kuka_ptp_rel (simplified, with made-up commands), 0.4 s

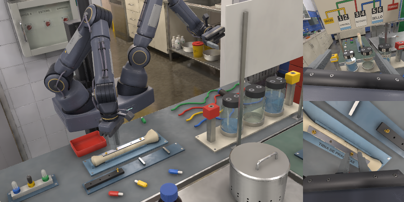R joints -58 59 -63 110 43 47 119, 425 -122 64, 0 0 -100, 61 -79 0, 20. L joints 65 6 -20 113 90 85 25, 318 544 299, 100 -4 -8, -6 -96 -27, 110. Torso joints 539. Base. Camera 1340 -429 741, -78 41 -47, 51 86 -9

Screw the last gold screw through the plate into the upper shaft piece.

R: PTP_REL {A1 8.65, A2 -6.49, A3 8.47, A4 -7.14, A5 -14.64, A6 0.23, A7 -37.12}
L: PTP_REL {A1 -0.01, A2 0.01, A3 0.01, A4 -0.07, A5 0.00, A6 -0.02, A7 0.07}
